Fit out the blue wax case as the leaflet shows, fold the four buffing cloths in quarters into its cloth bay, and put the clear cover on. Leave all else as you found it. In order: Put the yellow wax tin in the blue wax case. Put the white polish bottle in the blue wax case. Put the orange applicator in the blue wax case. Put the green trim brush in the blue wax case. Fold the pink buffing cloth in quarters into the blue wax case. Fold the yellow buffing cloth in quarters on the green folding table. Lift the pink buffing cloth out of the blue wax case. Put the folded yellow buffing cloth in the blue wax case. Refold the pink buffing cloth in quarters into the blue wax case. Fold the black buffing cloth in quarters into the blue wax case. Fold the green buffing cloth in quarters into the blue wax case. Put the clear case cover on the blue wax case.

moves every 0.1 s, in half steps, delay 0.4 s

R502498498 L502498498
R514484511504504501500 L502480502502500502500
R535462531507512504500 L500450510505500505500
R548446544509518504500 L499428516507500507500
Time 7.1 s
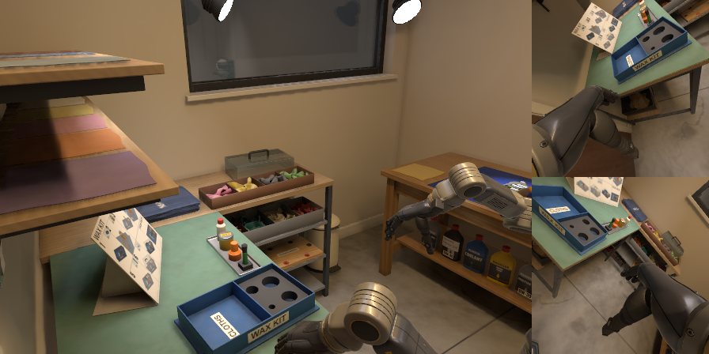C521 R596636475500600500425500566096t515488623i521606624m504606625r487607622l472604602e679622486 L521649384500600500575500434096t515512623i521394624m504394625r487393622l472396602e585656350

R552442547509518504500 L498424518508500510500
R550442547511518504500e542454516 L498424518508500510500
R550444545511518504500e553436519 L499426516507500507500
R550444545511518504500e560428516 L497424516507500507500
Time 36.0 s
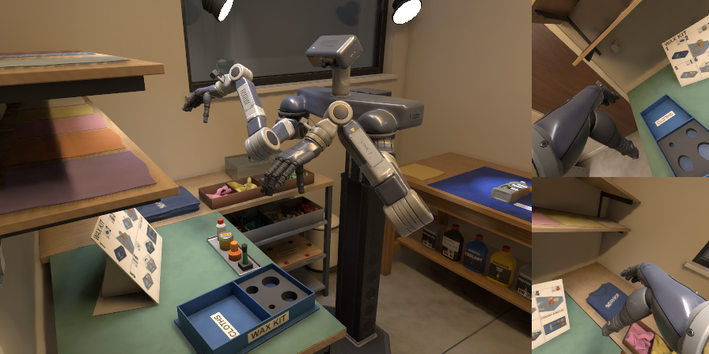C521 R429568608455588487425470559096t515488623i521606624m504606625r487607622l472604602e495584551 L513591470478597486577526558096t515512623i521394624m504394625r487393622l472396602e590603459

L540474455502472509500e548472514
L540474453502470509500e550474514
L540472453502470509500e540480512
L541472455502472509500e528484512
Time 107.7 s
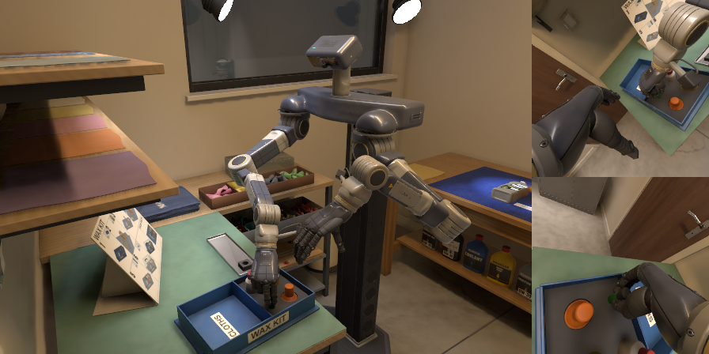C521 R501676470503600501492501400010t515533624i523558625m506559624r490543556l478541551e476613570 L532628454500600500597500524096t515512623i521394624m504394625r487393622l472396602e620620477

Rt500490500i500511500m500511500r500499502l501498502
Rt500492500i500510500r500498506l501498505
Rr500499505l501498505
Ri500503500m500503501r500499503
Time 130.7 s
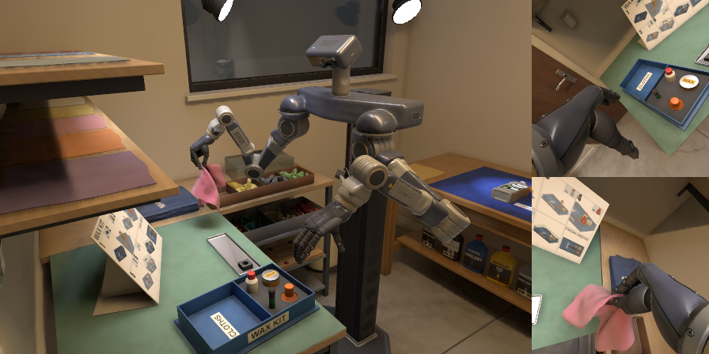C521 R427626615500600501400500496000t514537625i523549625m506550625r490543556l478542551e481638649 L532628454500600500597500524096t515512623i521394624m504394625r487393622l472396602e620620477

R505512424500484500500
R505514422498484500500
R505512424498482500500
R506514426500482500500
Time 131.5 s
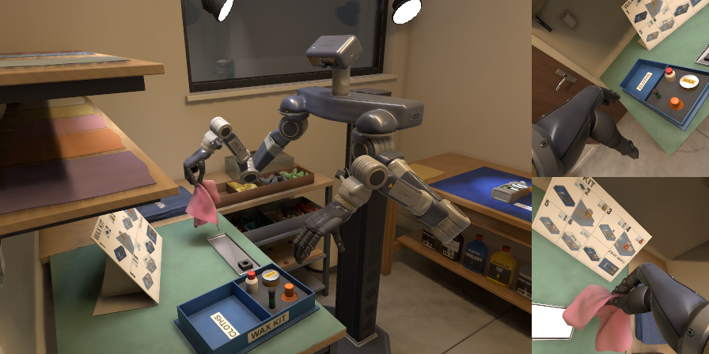C521 R429633579500600501405501469000t515537625i523549625m506550625r490543556l478542551e474638636 L532628454500600500597500524096t515512623i521394624m504394625r487393622l472396602e620620477

R505512424500484500500
R506512428498484502500
R505510444498486502500
R503506462500490500500
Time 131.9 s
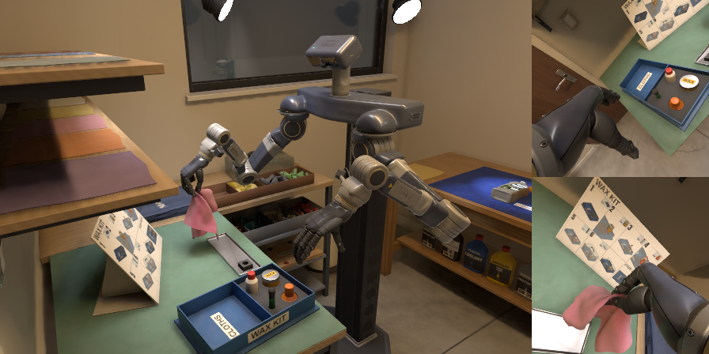C521 R430636564501600500409501459000t515537625i523549625m506550625r490543556l478542551e471636629 L532628454500600500597500524096t515512623i521394624m504394625r487393622l472396602e620620477

R502502482
hold
R501498504498500502500
R501498504
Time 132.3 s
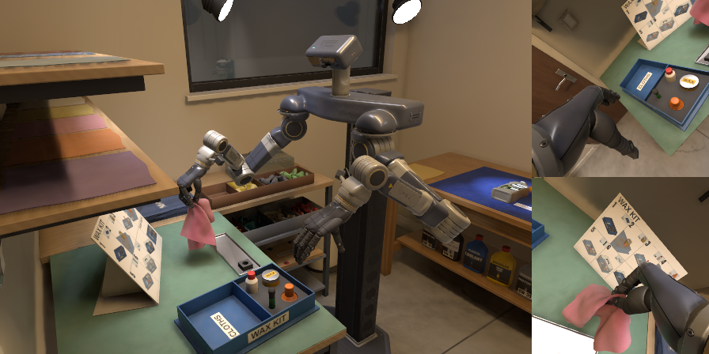C521 R430638549500600500414500449000t515537625i523549625m506550625r490543556l478542551e469634622 L532628454500600500597500524096t515512623i521394624m504394625r487393622l472396602e620620477

hold
hold
hold
hold
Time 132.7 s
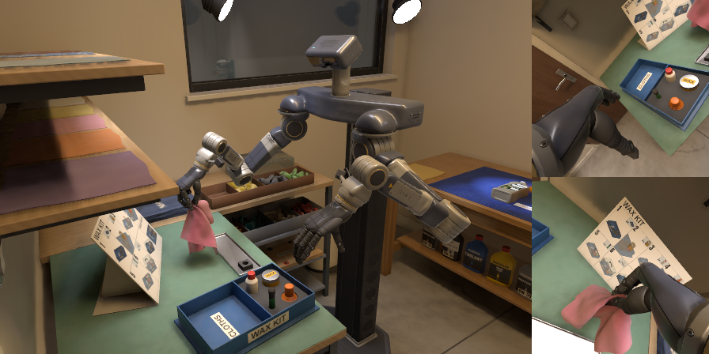C521 R430638548500600500414500448000t515537625i523549625m506550625r490543556l478542551e469635622 L532628454500600500597500523096t515512623i521394624m504394625r487393622l472396602e620620477

hold
hold
hold
hold
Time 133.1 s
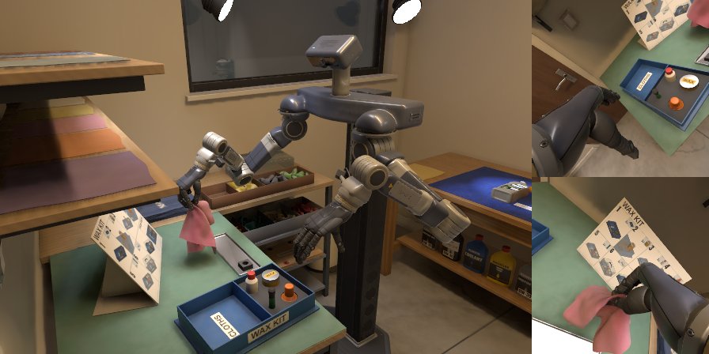C521 R430638548500600500414500448000t515537625i523549625m506550625r490543556l478542551e469635622 L532628454500600500597500524096t515512623i521394624m504394625r487393622l472396602e620620477

hold
hold
hold
hold
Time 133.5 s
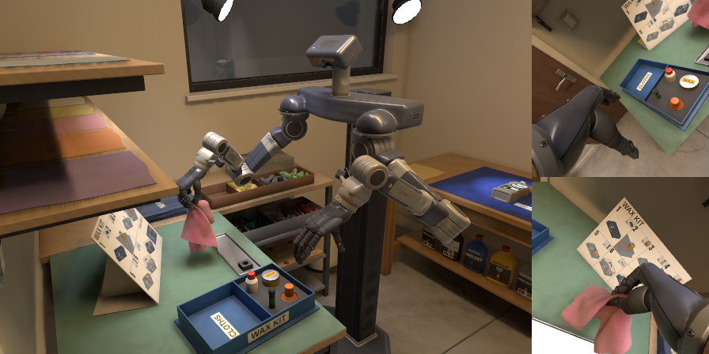C521 R430638548500600500414500448000t515537625i523549625m506550625r490543556l478542551e469635622 L532628454500600500597500524096t515512623i521394624m504394625r487393622l472396602e620620477

hold
hold
hold
hold
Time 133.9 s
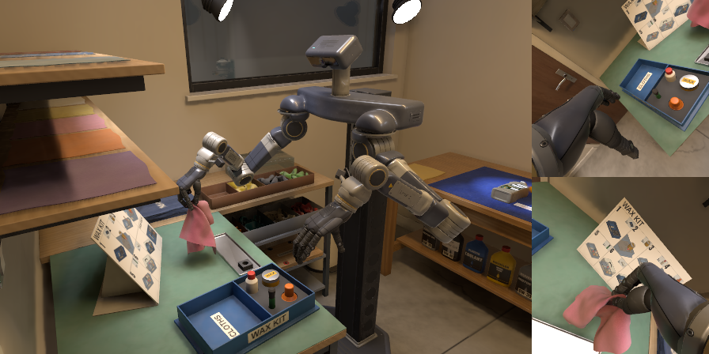C521 R430638548500600500414500448000t515537625i523549625m506550625r490543556l478542551e469635622 L532628454500600500597500524096t515512623i521394624m504394625r487393622l472396602e620620477

hold
hold
hold
hold
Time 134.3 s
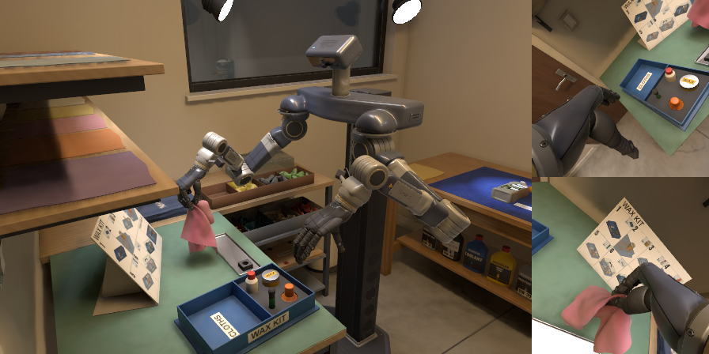C521 R430638548500600500414500448000t515537625i523549625m506550625r490543556l478542551e469635622 L532628454500600500597500524096t515512623i521394624m504394625r487393622l472396602e620620477

hold
hold
hold
hold
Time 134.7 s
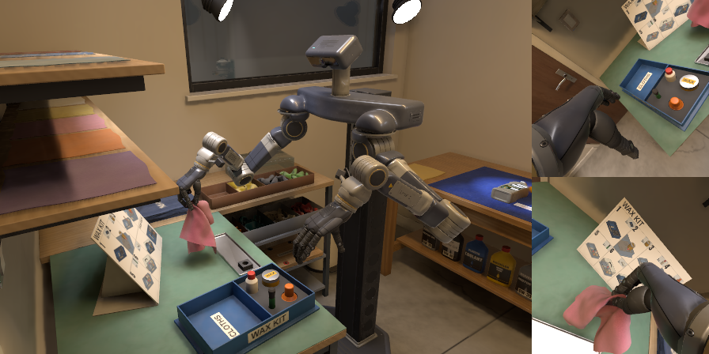C521 R430638548500600500414500448000t515537625i523549625m506550625r490543556l478542551e469635622 L532628454500600500597500524096t515512623i521394624m504394625r487393622l472396602e620620477

R506500491
R510500480
R517500467
R520498459
R521498457e487484471
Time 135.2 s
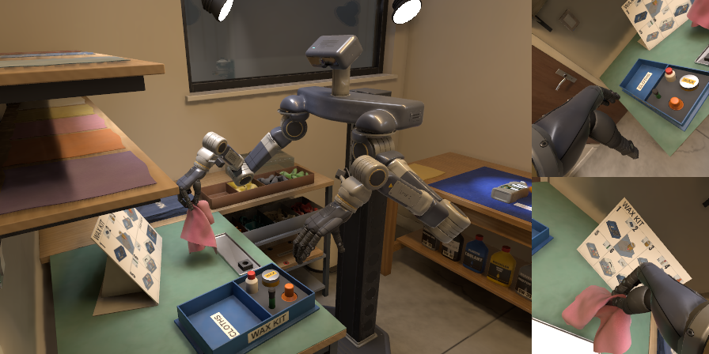C521 R431638547500600500414500448000t515537625i523549625m506550625r490543556l478542551e469635621 L532628454500600500597500524096t515512623i521394624m504394625r487393622l472396602e620620477

R518500459
R518500459
R521500457
R521500457
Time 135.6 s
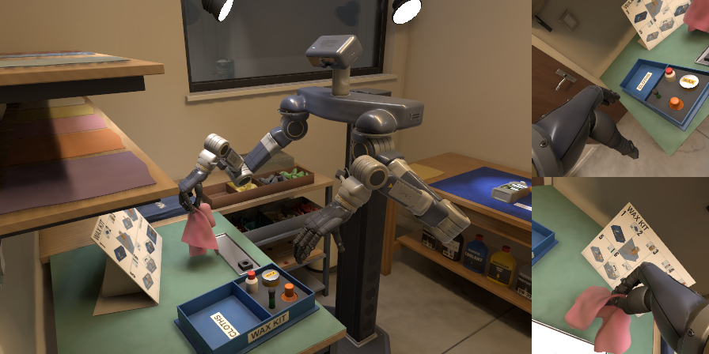C521 R434638540500600500414500448000t515537625i523549625m506550625r490543556l478542551e467632616 L532628454500600500597500524096t515512623i521394624m504394625r487393622l472396602e620620477

R521498455
R521498455
R521500457
R521500457
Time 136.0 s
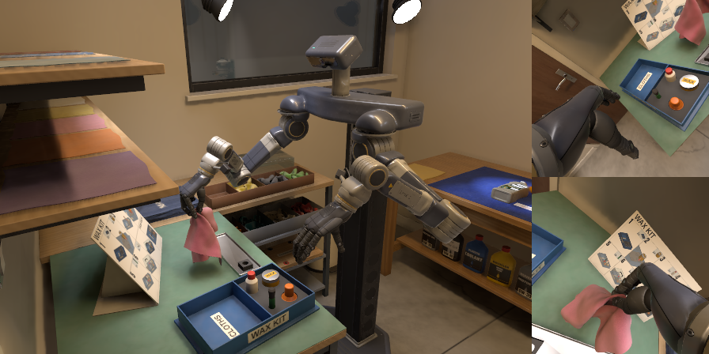C521 R438639530500600500414500448000t515537625i523549625m506550625r490543556l478542551e466630608 L532628454500600500597500524096t515512623i521394624m504394625r487393622l472396602e620620477

R519500457
R518502459
R515508466e501486474
R507522487
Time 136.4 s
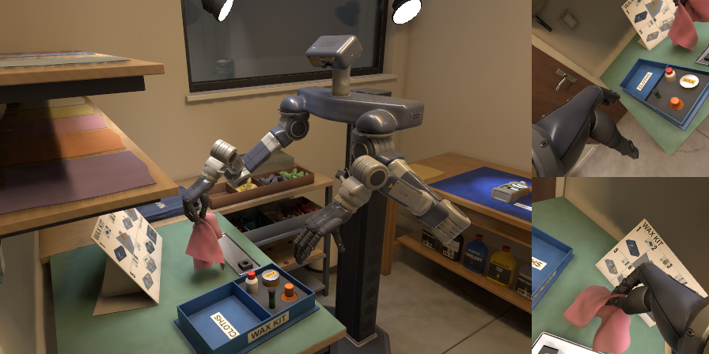C521 R442639520500600500414500448000t515537625i523549625m506550625r490543556l478542551e466628600 L532628454500600500597500524096t515512623i521394624m504394625r487393622l472396602e620620477

R494536509
R485536526
R481528535
R478524540
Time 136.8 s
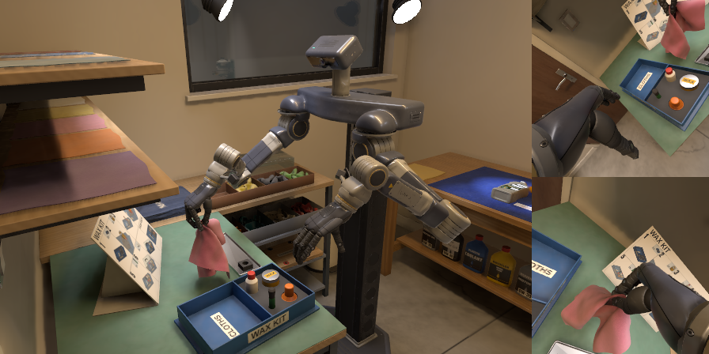C521 R446640511500600500415500448000t515537625i523549625m506550625r490543556l478542551e467626595 L532628454500600500597500524096t515512623i521394624m504394625r487393622l472396602e620620477

R478524540
R478524538
R478524538
R478524538
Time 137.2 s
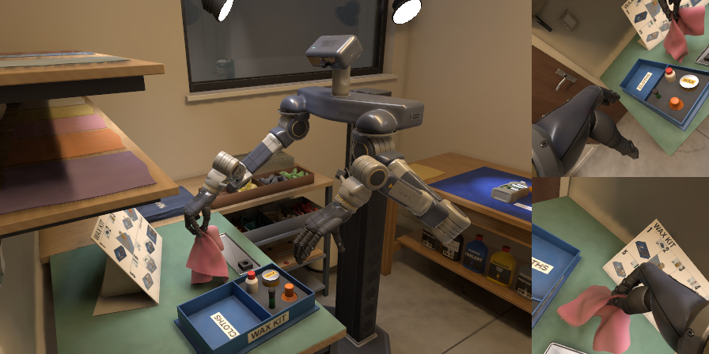C521 R442648516500600500414500448000t515537625i523549625m506550625r490543556l478542551e469632602 L532628454500600500597500523096t515512623i521394624m504394625r487393622l472396602e620620477

R478522538
R479522537e506510532
R478524538
R478524540
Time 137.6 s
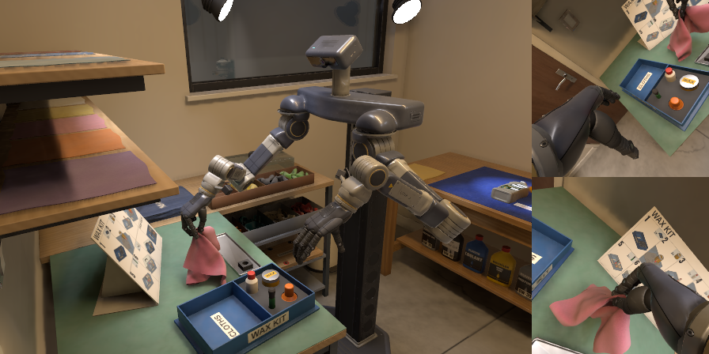C521 R437654524500600500414500448000t515537625i523549625m506550625r490543556l478542551e471636610 L532628454500600500597500524096t515512623i521394624m504394625r487393622l472396602e620620477

R478524540
R478524538
R478524538
R479526537
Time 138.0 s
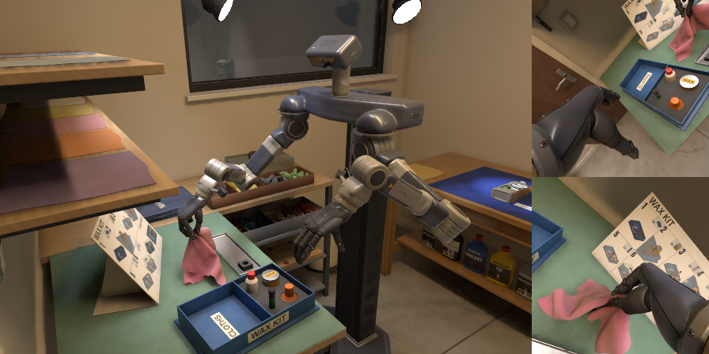C521 R432660533500600500415500448000t515537625i523549625m506550625r490543556l478542551e473639617 L532628454500600500597500524096t515512623i521394624m504394625r487393622l472396602e620620477

R481530533
R488538522
R496544511
R501548504e513510507
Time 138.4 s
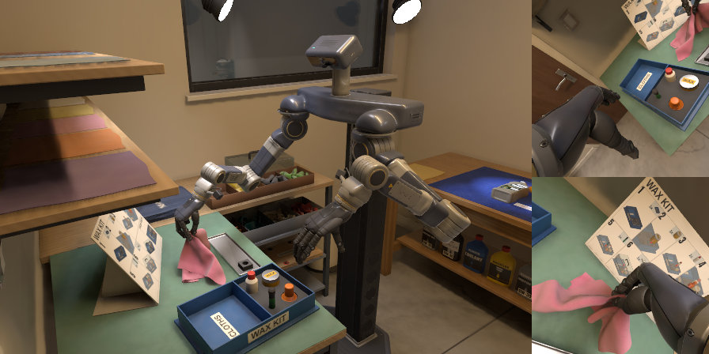C521 R427665541500600500415500448000t515537625i523549625m506550625r490543556l478542551e477643623 L532628454500600500597500524096t515512623i521394624m504394625r487393622l472396602e620620477

R502548498
R505548497
R505544497
R502534498
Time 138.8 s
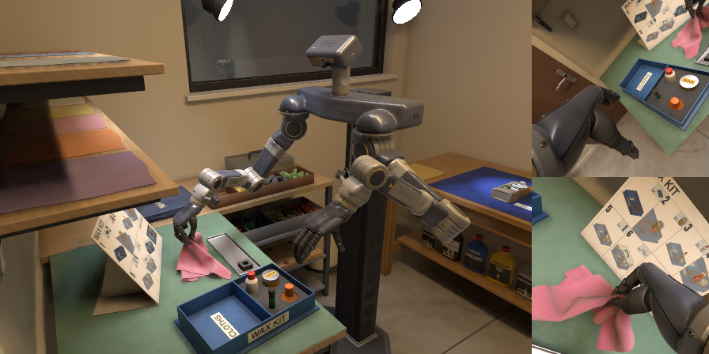C521 R425673544500600500415500448000t515537625i523549625m506550625r490543556l478542551e481646625 L532628454500600500597500524096t515512623i521394624m504394625r487393622l472396602e620620477

R502526500
R502514500500500500500
hold
R502498502
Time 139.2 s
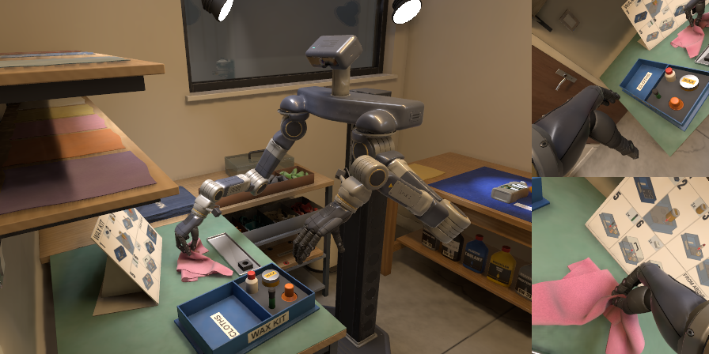C521 R425683543500600500414500448000t515537625i523549625m506550625r490543556l478542551e484648625 L532628454500600500597500524096t515512623i521394624m504394625r487393622l472396602e620620477

hold
hold
hold
hold
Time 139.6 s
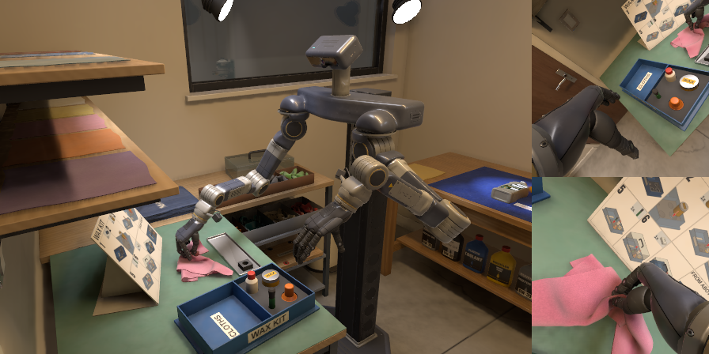C521 R425686542500600500414500448000t515537625i523549625m506550625r490543556l478542551e485648625 L532628454500600500597500524096t515512623i521394624m504394625r487393622l472396602e620620477

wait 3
Rt504530486i497489495m499490493r500499501l501500501
Rt501509495i500504500m501505498r500499502l501499503
Rt500488499i501518500m502519500r500496507l500499505
Rt500482500i500519501m503518501r500498506l500498505
Rt500480501i499517500m502519501
Rt500490500i499510499m501509500r500500502l501500502
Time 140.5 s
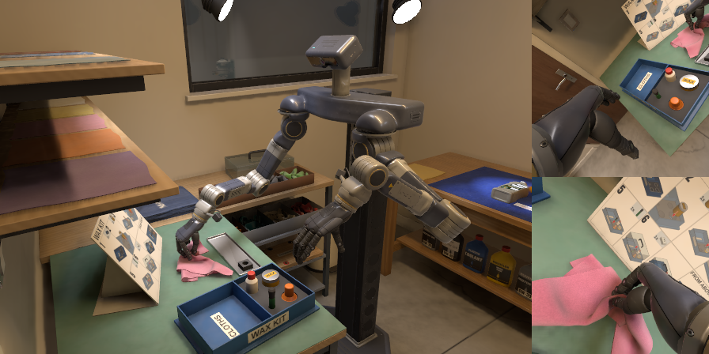C521 R426686542500600500414500448000t515538625i524550626m503550625r490543556l478542551e485648625 L532628454500600500597500524096t515512623i521394624m504394625r487393622l472396602e620620477

Rt500497500i500504499m501504500r500500502l501500502
Rr500500502
Rt500501500r500500502l500500502
Rr500500502
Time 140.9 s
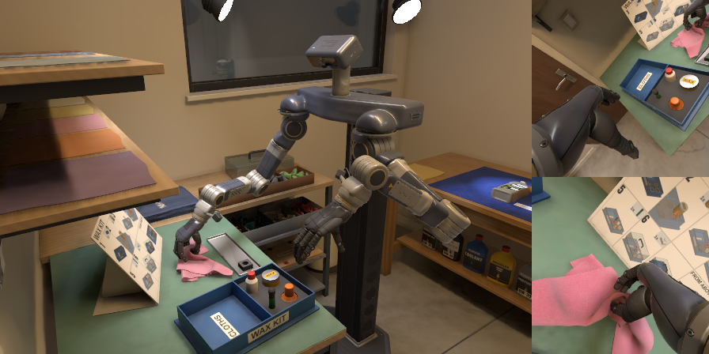C521 R426686542500600500414500448034t515522624i524570626m506571625r490540563l478539557e485648625 L532628454500600500597500524096t515512623i521394624m504394625r487393622l472396602e620620477

Rl500500501
hold
hold
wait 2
R502484502t500496500i500504500m500504500
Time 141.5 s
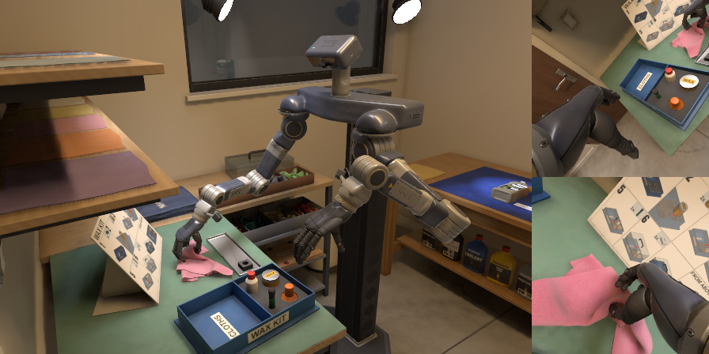C521 R426686543500600500414500448037t515521624i524573625m507573625r490540566l478540559e485648625 L532628454500600500597500524096t515512623i521394624m504394625r487393622l472396602e620620477

R505466505
R506446509
R507436516
R504440531e489490516
R503452547
R500466561
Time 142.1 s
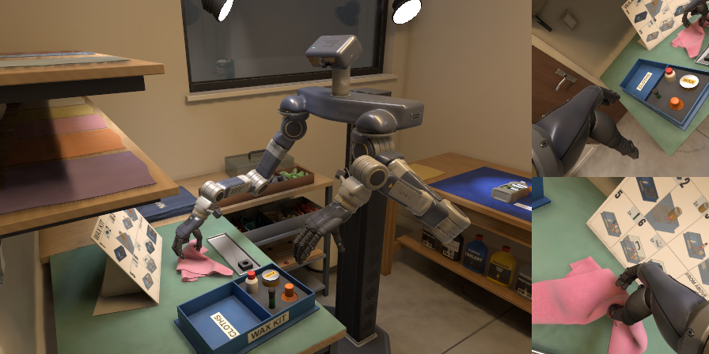C521 R426679543500600500414500448044t515518624i524576625m507577625r490540566l478540559e484647625 L532628454500600500597500524096t515512623i521394624m504394625r487393622l472396602e620620477

R499476569
R496480571
R496482571
R498482571
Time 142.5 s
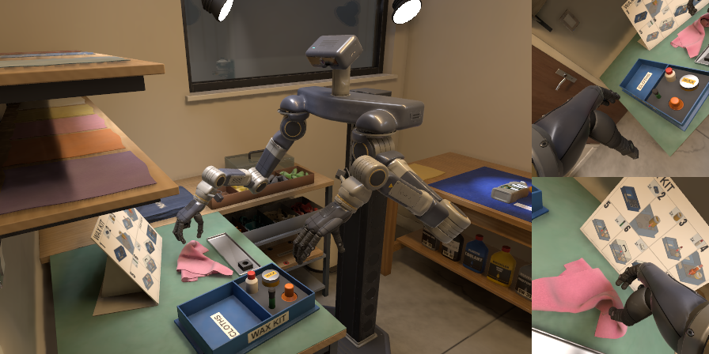C521 R427668554500600500414500448044t515517624i524577625m507577625r490540566l478540559e484647630 L532628454500600500597500523096t515512623i521394624m504394625r487393622l472396602e620620477

R496480571e519502530
R496482571e517500530
R496482571
R499482569
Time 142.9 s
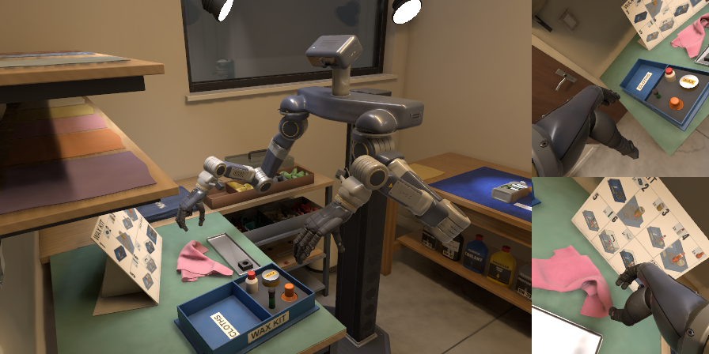C521 R426664569500600500414500448044t515517624i524577625m507577625r490540566l478540559e491650636 L532628454500600500597500524096t515512623i521394624m504394625r487393622l472396602e620620477

R499482569
R497484555
R499490538
R500494520
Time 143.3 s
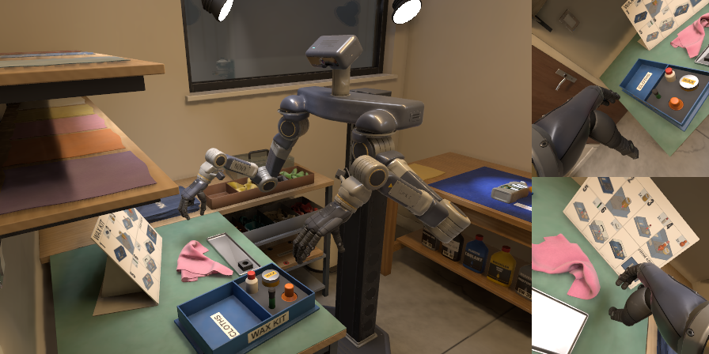C521 R425660584500600500415500448044t515517624i524577625m507577625r490540566l478540559e495650642 L532628454500600500597500524096t515512623i521394624m504394625r487393622l472396602e620620477

hold
hold
hold
hold
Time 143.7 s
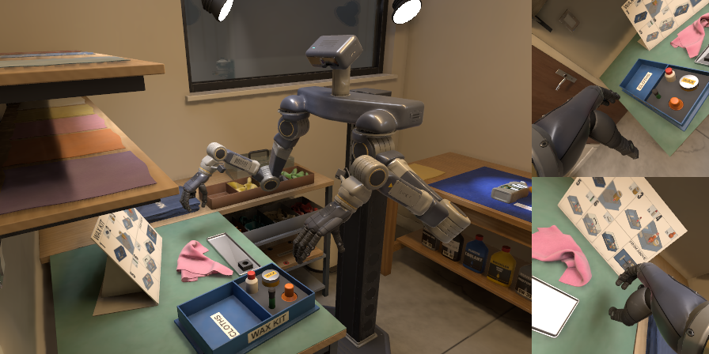C521 R425658591500600500415500448044t515517624i524577625m507577625r490540566l478540559e498650644 L532628454500600500597500524096t515512623i521394624m504394625r487393622l472396602e620620477

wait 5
Li501500500r500507501l500501501
Li502500500m501500500r500533498l502518507
Lm502500500r502561474l505549500
Li502500500r502555453l507563474
Lr504531452l505544454
Lr502506472l503515461
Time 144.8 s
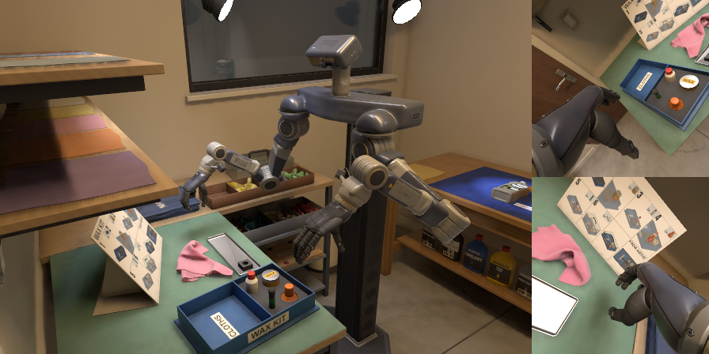C521 R425658591500600500414500448044t515517624i524577625m507577625r490540566l478540559e497650644 L532628454500600500597500524096t515512623i522394624m504394625r488398622l472397603e620620477

Lr500501491l501500482
Lr500500494l501499493
R502500498500502500500t500505500i500495500m499495500 L495500507500502500500t500493501i500510501m500508500
R504502493500504500500 L482504517500506500500t500488501i500515501m500512500r500500497
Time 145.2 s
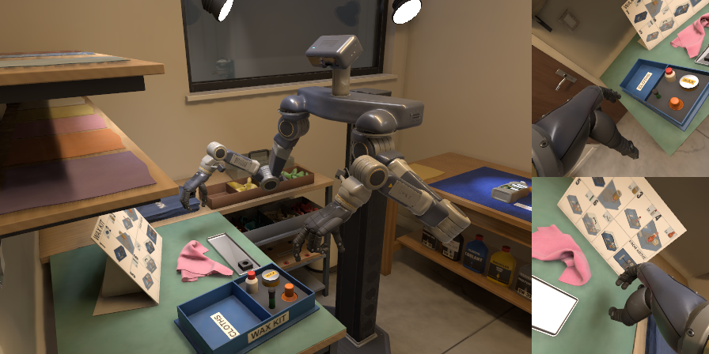C521 R425658591500600500414500448044t515517624i524577625m507577625r490540566l478540559e497650644 L532628454500600500597500524096t515512623i524395624m506394625r490460574l478462572e620620477

R506504489500506500500 L468508530500512500500t500488501i500513500m500512500e482496486
R506506489500508500500t501506499i499498499r500500499 L455512542500518500500t500487500i500511500m500512500
R507508485500510500500t500501500i500499500r499500500 L448514549500520500500t500487500i500512500m500512500
R508508481500512500500t500503500i500498500m500498500r500500499 L446516548500520500500t500487500i500513500m500512500
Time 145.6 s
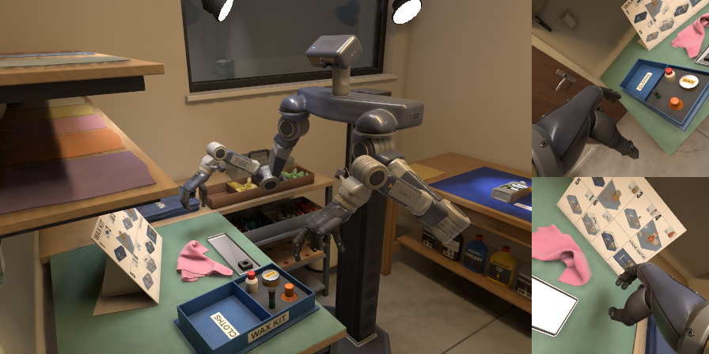C521 R425659590500600500414500449037t515521624i524573625m506573625r490540566l478540559e497650644 L530629456500600500598500522088t515506624i524404626m506401625r490460566l479461560e618620476

R511510478500514500500t501507499i500495500m500495499r500500497l501500498 L446514548500520502500t500488500i500512500m500512500
R511510476500514500500t500498500i500501500m501500500r500500501l501500500 L445514550500520502500t500489500i500505500m500512500
R511510476500514500500i500502500r500500501 L445514550500522500500i500504500m500505500e453496481
R511510478500514500500 L443516550500522500500t500498500m500504500e451494480
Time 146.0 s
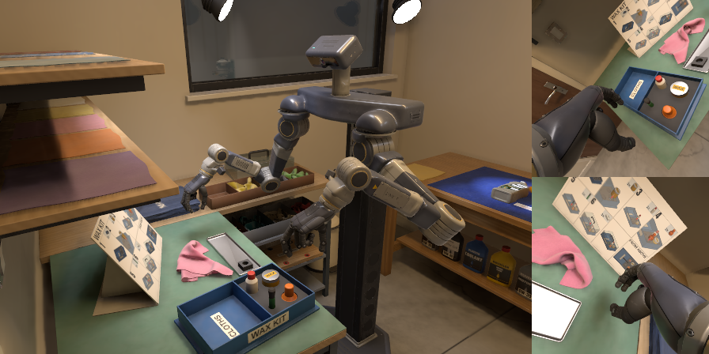C521 R426660587500600500411500455032t515524624i524571625m506572625r490540566l478540559e498652641 L521631464501600500600499509061t515492624i524417625m506414625r490460566l479461560e611620472

R511510478500514500500m500501500 L443516552500520500500t500501500e446498483
R511510478500514500500 L445514552500520502500t500494499i499505499m500505499r500500498l500500498e443500487
R511510476500514502500 L445514550500522502500t500498500i500501500m500501500r500500499l500500499e443500489
R511510476500514502500 L445514550500522502500t500492499i500504500m500504499r500500498l500500499e440498492
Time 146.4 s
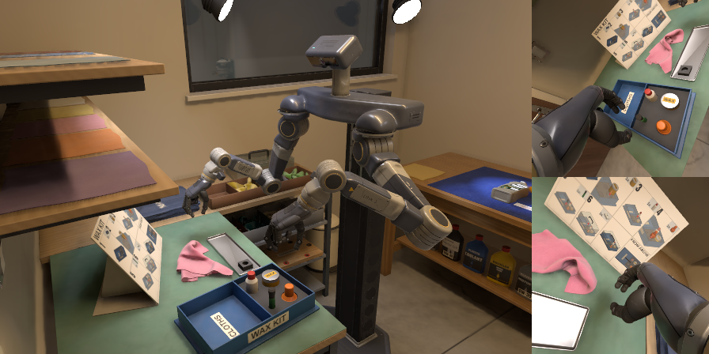C521 R428663581500600500406500466033t515523624i524571625m507571625r490540566l479539559e499653638 L507635476501600500600499491039t515480624i524427625m506426625r490460566l479461560e601620468

R511508478500514500500 L445518550500520500500t500502500i500498500m501499500r500500501l500500501e440498494
R511510478500514500500 L447522551500522500500
R509510477500514500500 L451526553500524502500
R511510476500514500500 L455528554500526502500
